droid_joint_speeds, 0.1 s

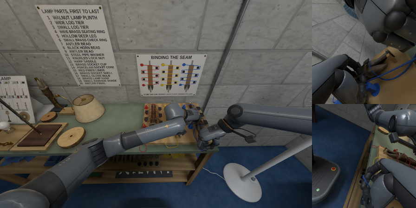R joints 96 100 -111 130 132 -50 -56, 377 -236 790, -21 -2 -98, 13 99 -5, 0, tips 15 42 108, 24 49 109, 6 45 63, -14 43 57. L joints 51 14 -61 95 32 -51 9, 538 -211 791, 29 -17 -94, -31 92 -25, 0, tips 17 -40 106, 24 -51 107, 6 -45 63, -14 -43 57. Torso joints 512. Base. Head 0 40. Camera 132 1 1277, 77 0 -64, 0 -100 0

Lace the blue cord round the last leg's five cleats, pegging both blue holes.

[0.00, 0.01, 0.00, 0.01, -0.01, 0.00, 0.00, 1.00, 0.000, 0.000, 0.000, 0.000, 0.000, 0.000, 0.000, 0.000, 0.000, 0.000, 0.000, 0.000, 0.00, -0.03, -0.01, 0.00, -0.04, -0.01, 0.03, 1.00, 0.000, 0.000, 0.000, 0.000, 0.000, 0.000, 0.000, 0.000, 0.000, 0.000, 0.000, 0.000, 0.000, 0.000, 0.000, 0.00, 0.00, 0.00]
